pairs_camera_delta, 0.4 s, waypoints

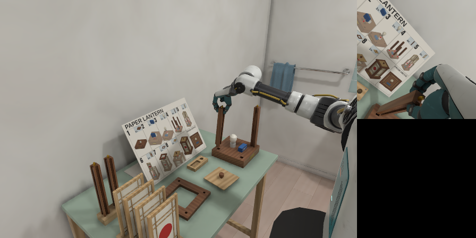R 199 -41 1102, 4 80 60, -77 -36 53, 15, tips 16 32 124, 23 62 125, 8 62 125, -10 43 56, -22 42 51. Base. Camera 714, -4 -90 -43

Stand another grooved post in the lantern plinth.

position x=+3 y=+4 z=+6 rotation rx=-0.4 ry=+0.1 rz=-0.1 grip=-14 thumb thumb_x=+2 thumb_y=+26 thumb_z=-11 index index_x=-2 index_y=-12 index_z=-4 middle middle_x=-2 middle_y=-14 middle_z=-7 ring ring_x=+0 ring_y=+0 ring_z=+0 little little_x=+0 little_y=+0 little_z=+0 | base forward=+0 left=+0 turn_left=+0.0
